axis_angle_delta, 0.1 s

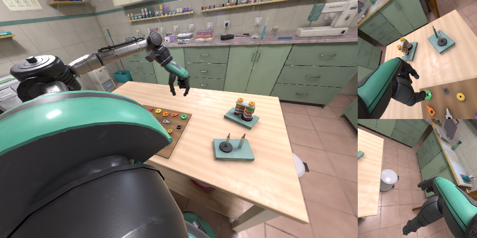R 417 -107 1143, 0 0 -100, 100 0 0, 96, tips 15 -12 123, 21 106 124, 4 106 125, -13 107 122, -28 104 102. L 359 488 1006, -13 2 -99, -74 67 11, 20, tips 15 -22 125, 15 -71 125, 6 -44 75, -10 -40 66, -21 -39 60. Base. Head 56 38. Camera 108 71 1290, 35 65 -67, 82 -56 -11

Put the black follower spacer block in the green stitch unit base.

right position: 0.0 0.0 0.0; thumb: 0.0 0.0 0.0
left position: -1.2 0.9 -0.9; rotation: -0.41 -0.24 0.88 4.8; thumb: 0.0 -0.1 -0.1; index: 0.0 0.0 0.0; middle: 0.0 0.0 0.0; ring: 0.0 0.0 0.0; little: 0.0 0.0 0.0
base: 0.0 0.0 0.0
